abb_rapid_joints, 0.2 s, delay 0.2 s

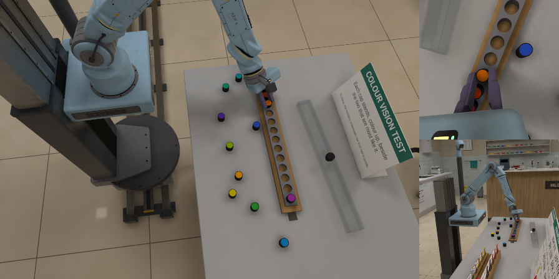R joints 8 38 -4 121 -111 29 -41, 547 -185 38, 32 -51 -79, -85 -53 0, 21. Torso joints 524. Base. Camera 320 -659 837, 4 42 -91, 99 -13 -2
MoveAbsJ [8.3,38.4,-4.0,120.8,-111.4,28.5,-40.6], vmax, fine, tool0;
g_MoveTo 21.3;
Set_torso [523.6];
Set_base [0.0,0.0,0.0];

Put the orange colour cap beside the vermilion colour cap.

MoveAbsJ [8.4,38.5,-3.9,120.8,-111.6,28.6,-40.3], vmax, fine, tool0;
g_MoveTo 32.6;
Set_base [0.0,0.2,0.0];
